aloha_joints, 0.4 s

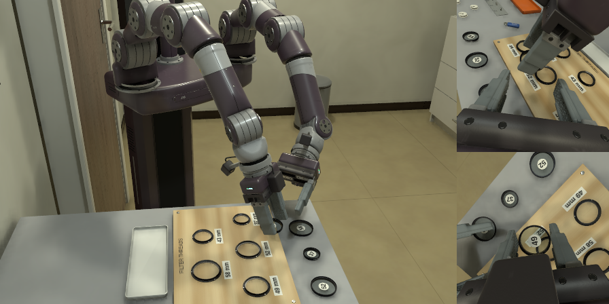R joints 4 49 24 62 19 26 -41, 633 -200 876, 34 12 -93, 34 -94 0, 50. L joints -17 63 24 57 102 45 41, 600 -141 880, 31 -82 -48, -94 -35 0, 68. Torso joints 714. Camera 1189 -803 1491, -67 57 -48, 65 76 0
[-0.303, 1.096, 0.418, 0.987, 1.783, 0.786, 0.724, 0.73, 0.077, 0.854, 0.424, 1.086, 0.340, 0.459, -0.710, 0.54, 0.714]

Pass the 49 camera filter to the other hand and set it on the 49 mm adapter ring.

[-0.267, 1.020, 0.457, 1.057, 1.776, 0.814, 0.688, 0.73, 0.204, 1.153, 0.236, 0.768, 0.292, 0.682, -0.752, 0.50, 0.714]
